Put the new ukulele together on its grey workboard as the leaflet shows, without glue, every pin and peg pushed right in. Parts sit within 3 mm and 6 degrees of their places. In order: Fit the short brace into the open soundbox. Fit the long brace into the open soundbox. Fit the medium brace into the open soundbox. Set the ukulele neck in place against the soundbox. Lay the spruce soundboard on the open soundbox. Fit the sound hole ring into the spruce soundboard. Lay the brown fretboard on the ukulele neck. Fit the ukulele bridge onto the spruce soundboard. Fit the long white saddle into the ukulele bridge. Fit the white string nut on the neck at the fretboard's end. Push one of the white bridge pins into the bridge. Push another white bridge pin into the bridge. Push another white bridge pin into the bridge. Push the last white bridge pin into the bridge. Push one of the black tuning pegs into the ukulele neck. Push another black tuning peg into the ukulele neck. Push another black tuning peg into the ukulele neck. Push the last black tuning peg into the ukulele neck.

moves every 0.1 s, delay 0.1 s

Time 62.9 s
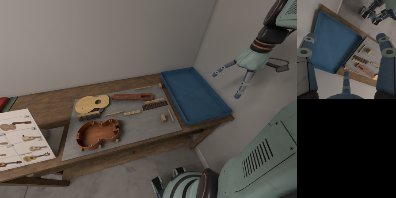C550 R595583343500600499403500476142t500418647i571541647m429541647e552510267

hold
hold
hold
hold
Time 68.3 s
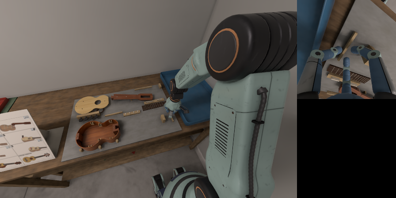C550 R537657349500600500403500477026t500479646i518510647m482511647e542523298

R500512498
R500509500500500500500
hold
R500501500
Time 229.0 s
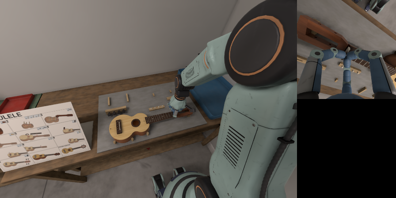C550 R542647345502600501403502475003t500489633i507505633m493505633e544517288

R501507500
R500507500
hold
R500501500
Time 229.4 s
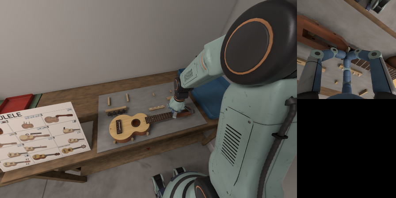C550 R542650345502600501403502476003t500489633i507505633m493505633e544518290

Ri496496497m504496496
hold
Rt500504498i497497498m503497498
Rt500501499i499499499m501499499
Rt500499500i501500500m499500500
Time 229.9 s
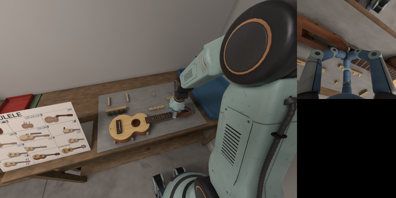C550 R542650345502600501403502476003t500489633i506506633m493506633e544518290

Rt500496500i503502500m497502500
Rt500494500i505503500m495503500
Ri505502500m493503500
Rt500499499i504501500m493502500
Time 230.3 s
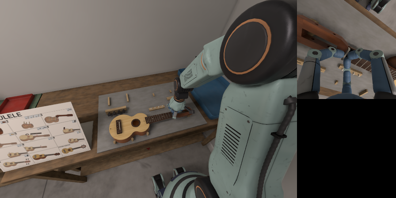C550 R542650345502600501403502476012t500484633i510508632m489508632e544518290

hold
hold
Rm501500501
R500499500
R500494500m502499500
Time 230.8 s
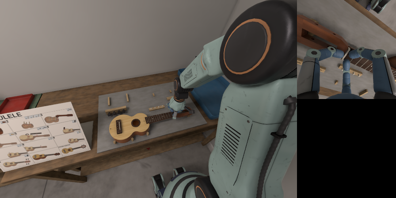C550 R542650345502600501403502476016t500484632i512508632m485508633e544518290

R499490500500502500500
R492488503500510500500
R483490508500521500500
R473498513500533501500
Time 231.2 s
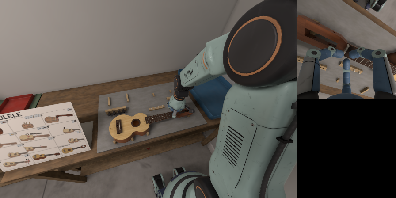C550 R539646346502600501401502487015t500484632i513508632m487508632e543517288

R466507516500541501500
R462511518500546501500
R461511519501548501500
R462511518501547502500
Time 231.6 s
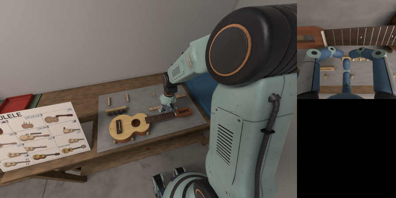C550 R524649353502600500412502548015t500484632i513508632m487508632e537523295

R463511518501547502500
R467510516501542502500
R473509513500534501500
R482511508500522501500
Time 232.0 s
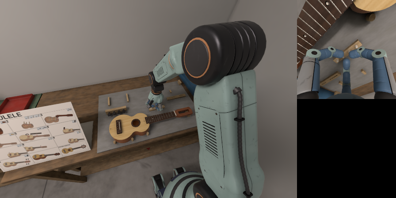C550 R509653360501600500460500592015t500484632i513508632m487508632e530529302

R491512504501511501500
R497508501
hold
hold
